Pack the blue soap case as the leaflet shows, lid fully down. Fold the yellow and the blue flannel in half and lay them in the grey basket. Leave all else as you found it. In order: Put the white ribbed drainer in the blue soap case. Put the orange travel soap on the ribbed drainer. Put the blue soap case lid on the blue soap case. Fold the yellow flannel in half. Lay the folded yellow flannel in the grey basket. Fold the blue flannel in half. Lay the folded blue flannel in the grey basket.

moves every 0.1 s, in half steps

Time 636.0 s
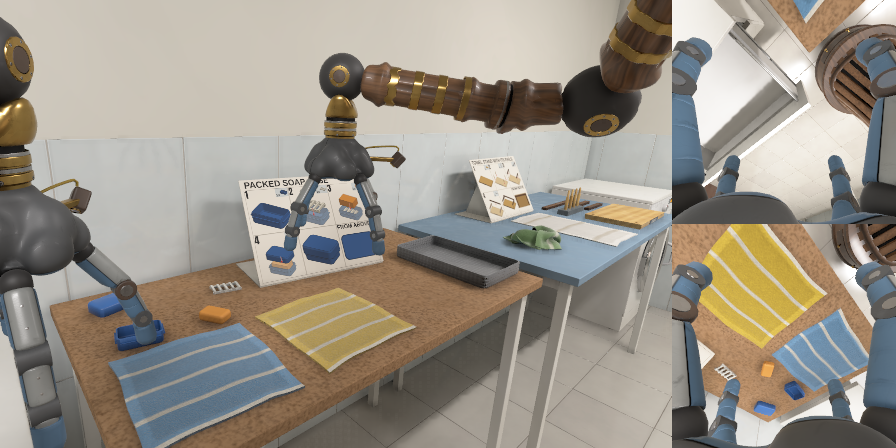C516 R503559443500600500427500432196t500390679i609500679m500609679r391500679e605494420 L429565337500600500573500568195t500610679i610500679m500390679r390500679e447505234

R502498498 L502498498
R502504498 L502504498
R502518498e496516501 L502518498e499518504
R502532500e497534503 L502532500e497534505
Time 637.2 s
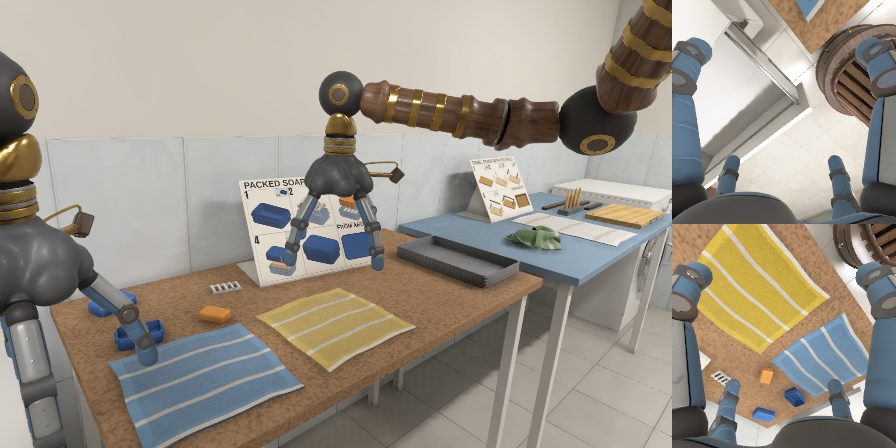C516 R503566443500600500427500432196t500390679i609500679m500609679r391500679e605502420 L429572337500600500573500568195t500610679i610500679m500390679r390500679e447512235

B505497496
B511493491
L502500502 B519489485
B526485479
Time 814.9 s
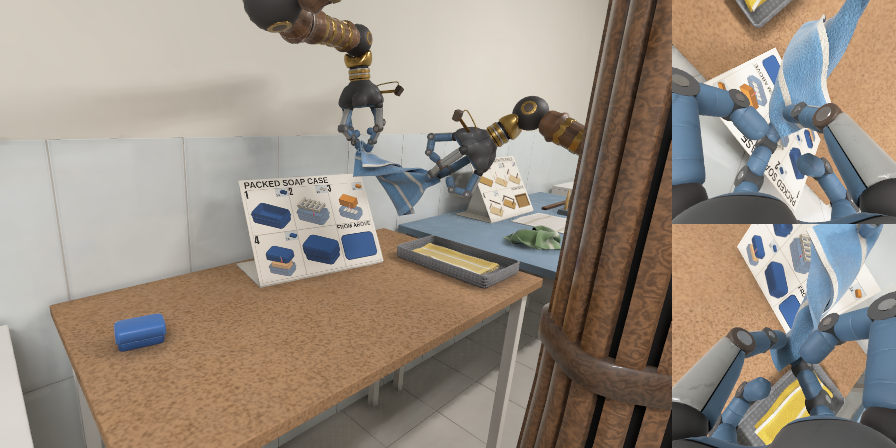C516 R566543525426564522546523586002t500491678i534500632m500512679r466500632e691533443 L521528552513599501575490434004t500512679i534500632m499488679r466500632e471454456

R510472471500496473500 L494542471511530496500
R508470470500496473500 L497544468511532496500
R508470470500496473500 L501544467509532496500e503520458
R508472470500496473500 L507544464509530496500e504516460
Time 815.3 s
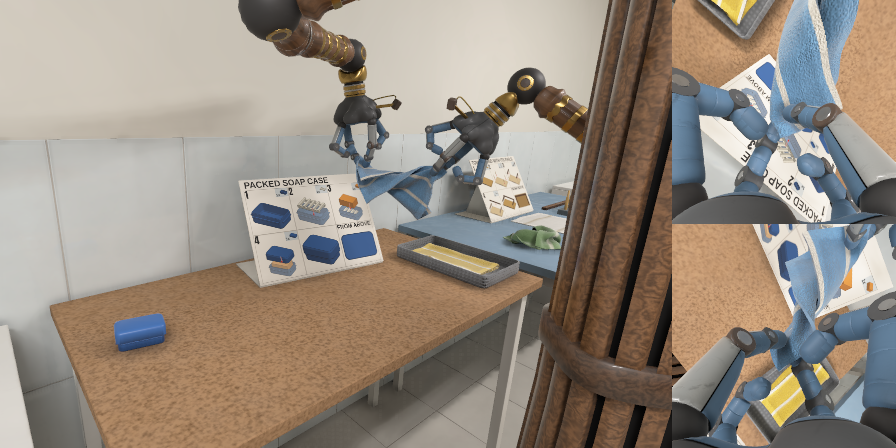C516 R568537519440577521547513587002t500491678i534500632m500512679r466500632e690531454 L521538545518598505557494418003t500511679i534500632m498488679r466500632e472460446

R508472470500496473500 L512544461509530496500
R506472470500496473500 L515544458509532496500
R506472472500496471500 L519544457509532496500
R506474472498496474500 L524540458509528496500e504510462
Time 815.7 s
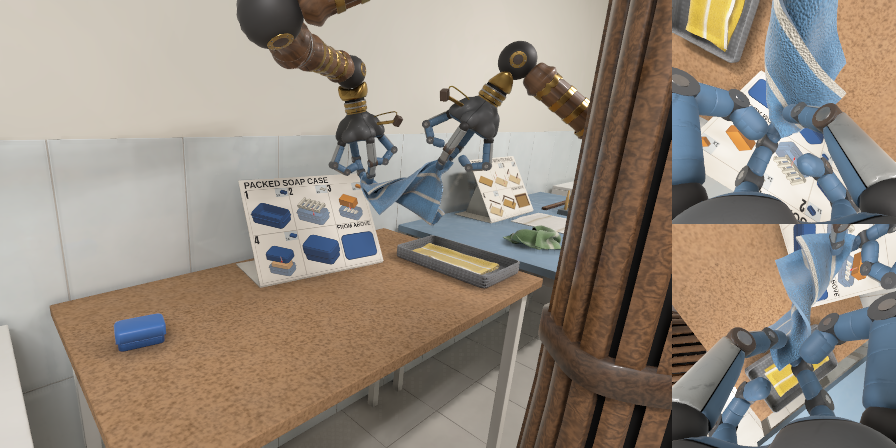C516 R570532514457588520547502588002t500491678i534500632m500512679r466500632e685526469 L524548537522597507535499406003t500511679i534500632m498488679r466500632e474464436

R505478476500496480500 L521530463507522496500e495484478
R504486483499498486500 L516518472505516497500e490472492
R504494491 L511508485e494482499
L503500495500502500500
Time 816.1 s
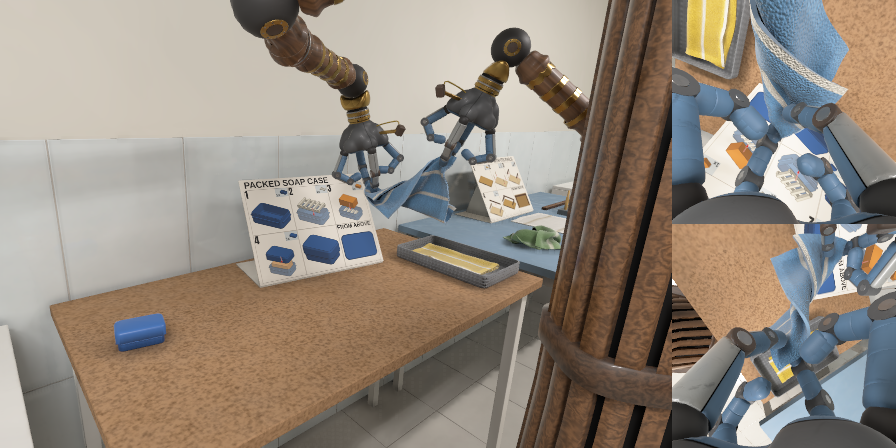C516 R570530511464591520546499589002t500491678i534500632m500512679r466500632e681522476 L527552532525597508526501404003t500511679i534500632m498488679r466500632e472460432

R503498497
hold
hold
hold
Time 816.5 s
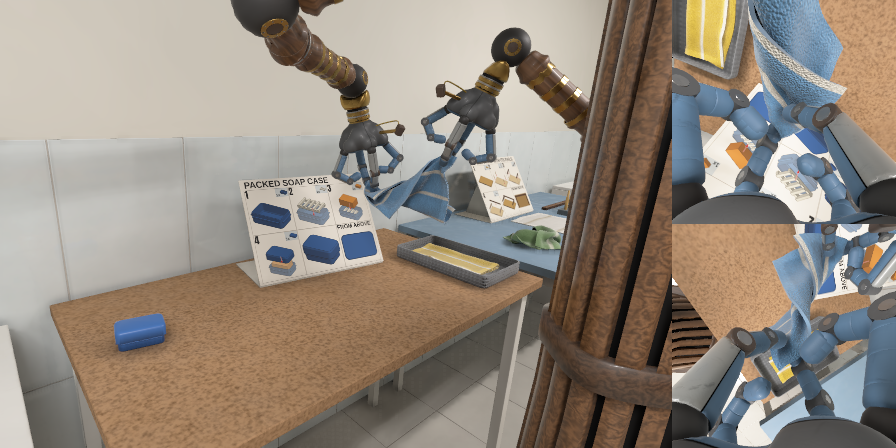C516 R570530511464591519546499589002t500491678i534500632m500512679r466500632e681522476 L527552532525597508526501403003t500511679i534500632m498488679r466500632e472460433

L503498497
hold
hold
hold
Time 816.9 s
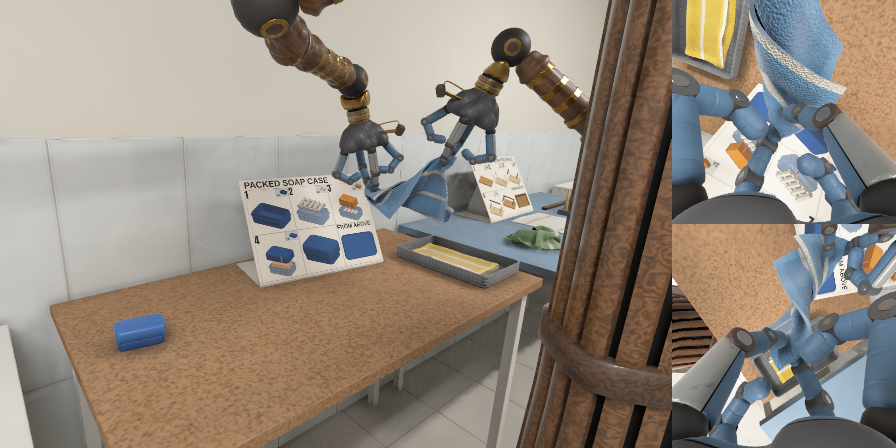C516 R570530511464591519546499589002t500491678i534500632m500512679r466500632e681522476 L527552532525597508526501404003t500511679i534500632m498488679r466500632e472460433

hold
hold
Lt500512502m502493501
hold
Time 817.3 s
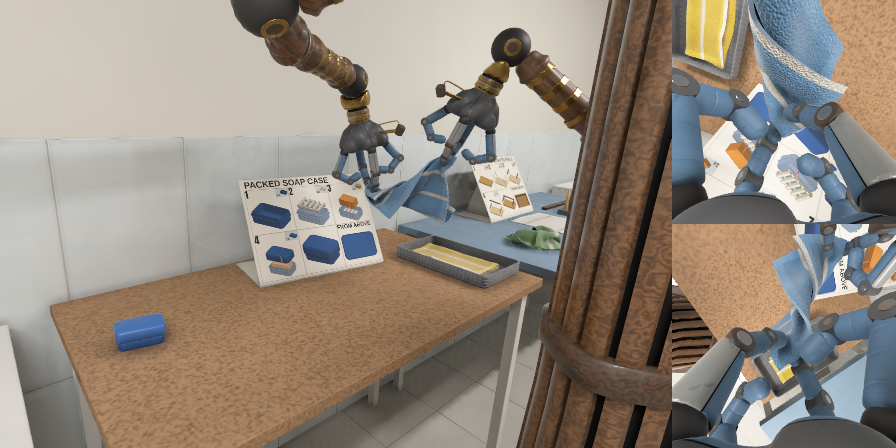C516 R570530511464591519546499589002t500491678i534500632m500512679r466500632e681522476 L527552532525597508526501404009t500516680i534500632m499487679r466500632e472460433

Lt500512502
Lt500512501m501493500
Lt500512501m501493500
Lt500512501m500493500
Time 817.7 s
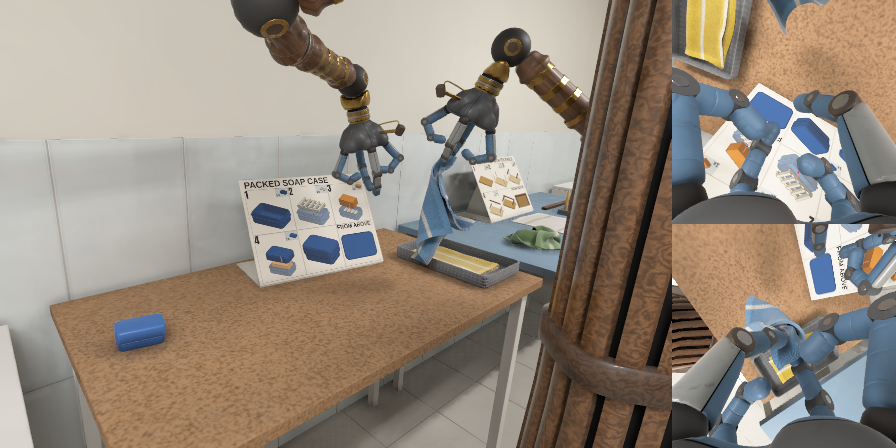C516 R570530511464591519546499589002t500491678i534500632m500512679r466500632e681522476 L527552532525597508526501403034t500532682i534500632m500478679r466500632e472460433

Lt500509500m500493500
Lt500504499m500493500
Lt500500498m500493500
Lt500497497m500493499
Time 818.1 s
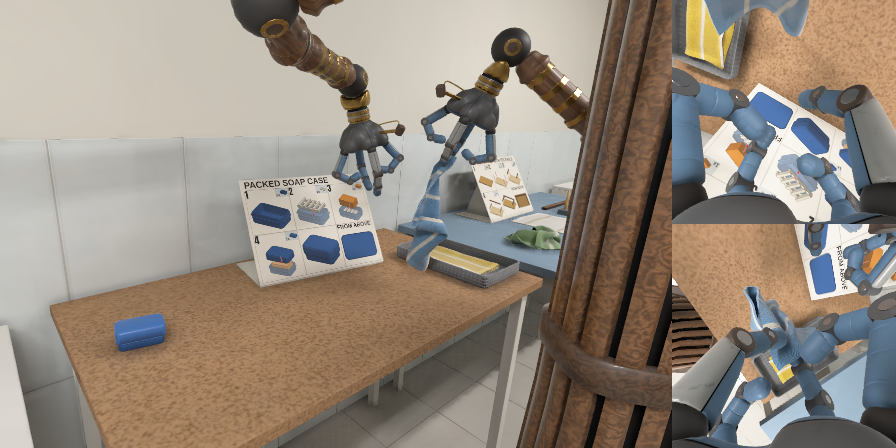C516 R570530511464591519546499589002t500491678i534500632m500512679r466500632e681522476 L527552532525597508526501403046t500537681i534500632m500470679r466500632e472460433

Lt500496497m500494499
Lt500496497
Lt500497498m500497500
hold
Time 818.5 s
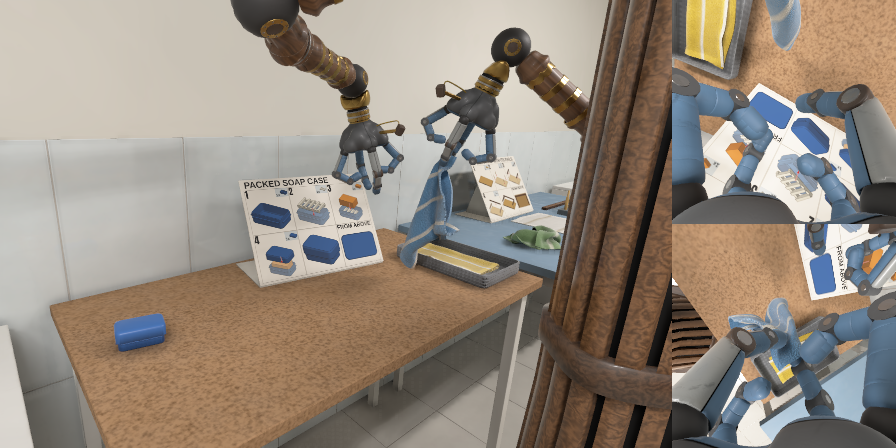C516 R570530511464591519546499589002t500491678i534500632m500512679r466500632e681522476 L527552532525597508526501403047t500532677i534500632m500466678r466500632e472460433

L501500496
L497510488502504489500e497492488
L493522477504506479500e497486476
L489530470504508472500e501494467
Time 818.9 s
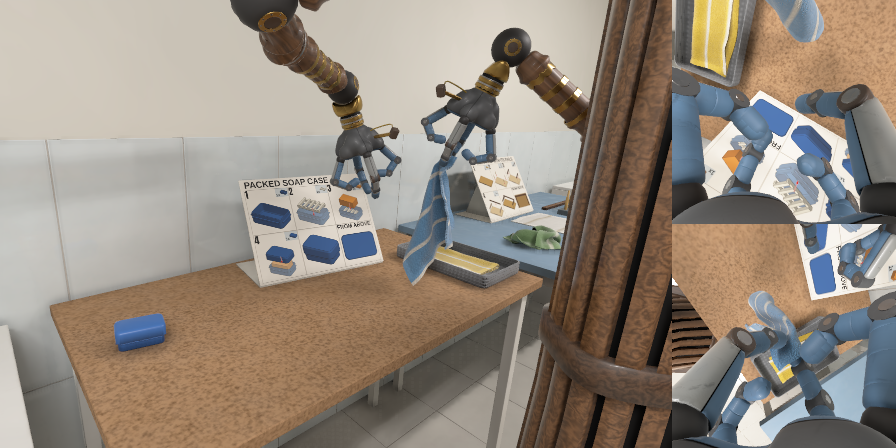C516 R570530511464591519546499589002t500491678i534500632m500512679r466500632e681522476 L526556529535594508523500403047t500532677i534500632m500465679r466500632e472458430

L489534466505510468500e500492471
L489536466505508466500e496484489
L487536468505508466500e498492498
L489538470505510466500e502508502
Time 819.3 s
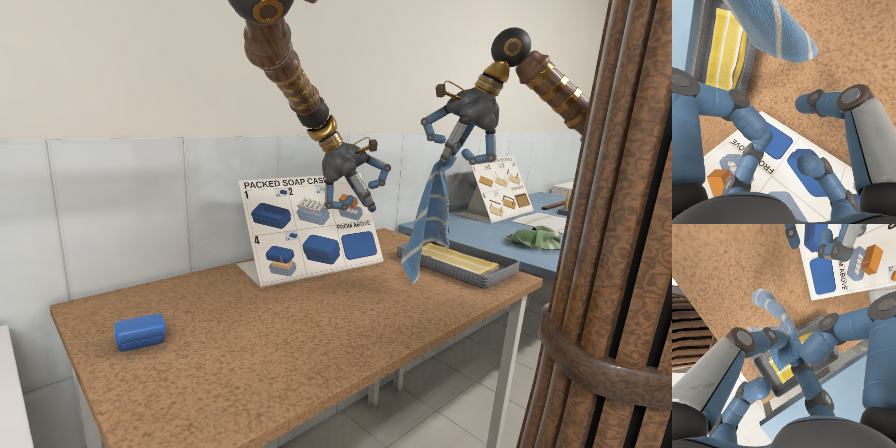C516 R570530511464591519546499589002t500491678i534500632m500512679r466500632e681522476 L524564523557581508516499401047t500532677i534500632m500465679r466500632e472456426

L489538468505510466500e509528504
L489536468505510466500e515544505
L491536467505508468500e521556504
L491538467503508469500e527566511
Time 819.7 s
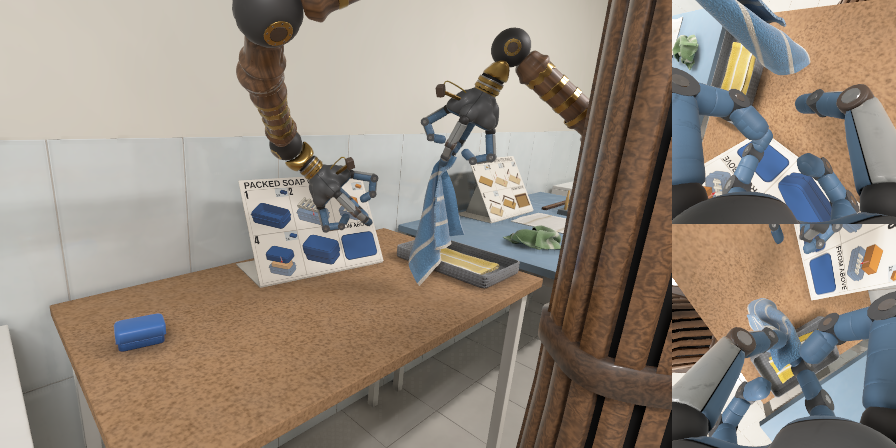C516 R570530511464591519546499589002t500491678i534500632m500512679r466500632e681522476 L522571517575566507510499400047t500532677i534500632m500465679r466500632e475464426

L491538467503510469500e531572520
L494532471504510472500e530564524
L497526476503506477500e526552525
L499514486501504487500
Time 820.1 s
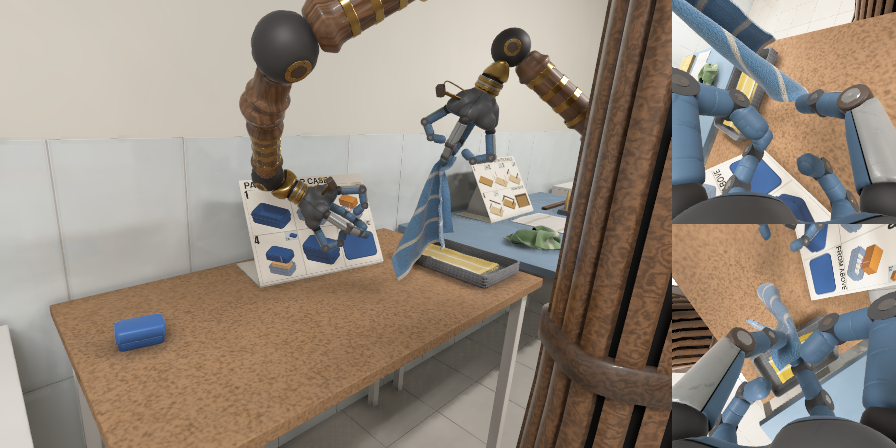C516 R570530511464591519546499589002t500491678i534500632m500512679r466500632e681522476 L521578510588547504504501400047t500532677i534500632m500465679r466500632e481478429

L501504494
hold
L503498497500500500500
hold
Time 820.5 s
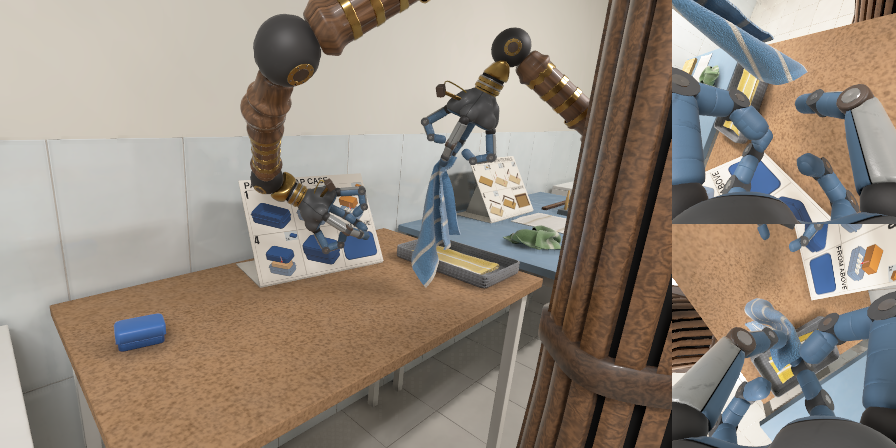C516 R570530511464591519546499589002t500491678i534500632m500512679r466500632e681522476 L521578510588546503503501400047t500532677i534500632m500465679r466500632e482479430

L502498498
hold
hold
hold
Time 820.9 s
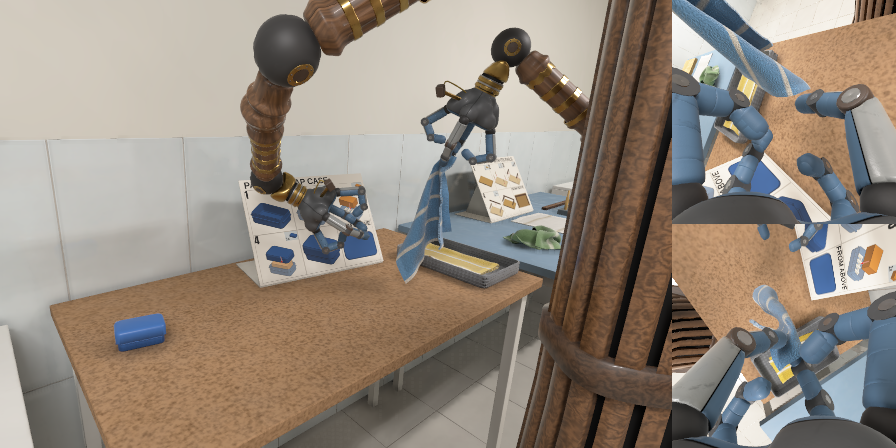C516 R570530511464591519546499589002t500491678i534500632m500512679r466500632e681522476 L521578510588547503503501400047t500532677i534500632m500465679r466500632e482479430

hold
hold
hold
hold
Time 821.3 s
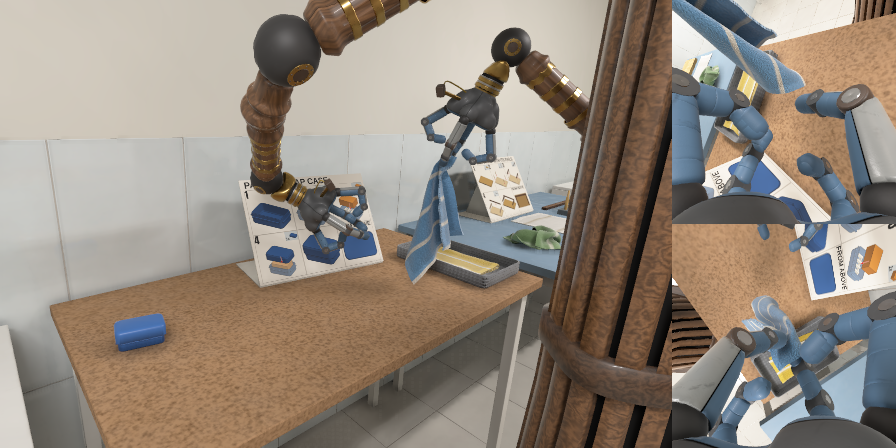C516 R570530511464591519546499589002t500491678i534500632m500512679r466500632e681522476 L521578510588547503503501400047t500532677i534500632m500465679r466500632e482479430

hold
hold
hold
hold
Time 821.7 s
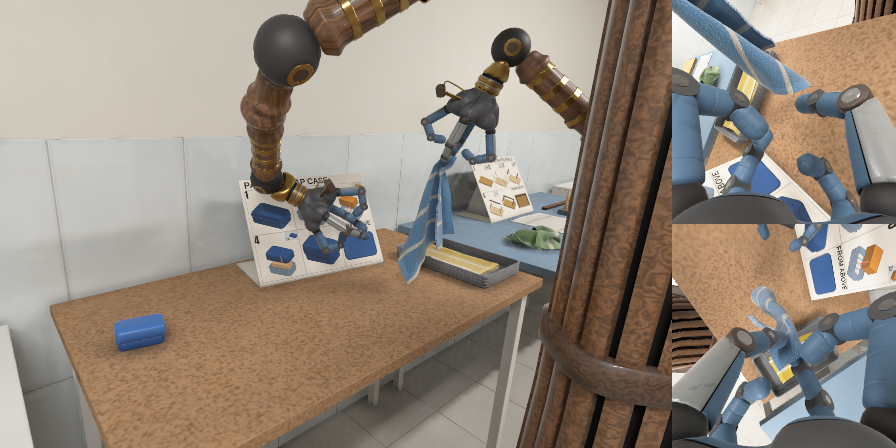C516 R570530511464591519546499589002t500491678i534500632m500512679r466500632e681522476 L521578510588547503503501400047t500532677i534500632m500465679r466500632e482479430

hold
hold
hold
hold
